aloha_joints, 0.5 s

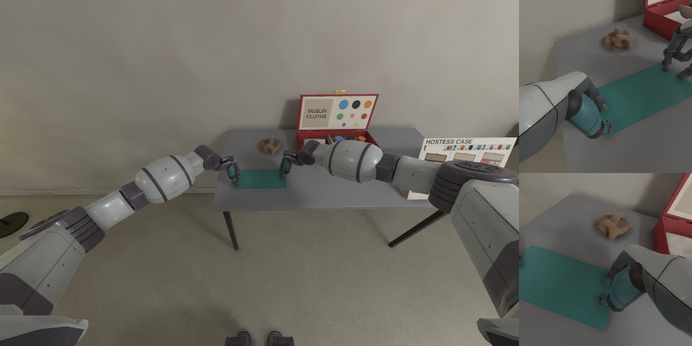R joints 76 40 -92 83 62 -41 61, 755 -121 25, -19 33 -92, 98 1 -20, 13, tips 21 35 153, 23 81 155, 9 54 93. L joints 55 39 -62 88 53 -55 47, 715 117 27, -22 -33 -92, -98 7 21, 14, tips 21 -34 153, 23 -82 155, 9 -55 93. Torso joints 554. Base. Head 0 48. Camera 126 0 733, 67 0 -74, 0 -100 0
[0.957, 0.682, -1.075, 1.543, 0.930, -0.960, 0.829, 0.11, 0.021, -0.034, 0.153, 0.023, -0.082, 0.155, 0.009, -0.055, 0.093, 1.327, 0.693, -1.614, 1.441, 1.076, -0.708, 1.064, 0.11, 0.021, 0.035, 0.153, 0.023, 0.081, 0.155, 0.009, 0.054, 0.093, 0.554, 0.000, 0.000, 0.000, 0.000, 0.837]

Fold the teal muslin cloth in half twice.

[0.957, 0.679, -1.075, 1.538, 0.928, -0.958, 0.827, 0.11, 0.021, -0.034, 0.153, 0.023, -0.081, 0.155, 0.009, -0.054, 0.092, 1.324, 0.693, -1.613, 1.442, 1.070, -0.708, 1.068, 0.11, 0.021, 0.035, 0.153, 0.023, 0.081, 0.155, 0.009, 0.055, 0.093, 0.554, 0.000, 0.000, 0.000, 0.002, 0.836]
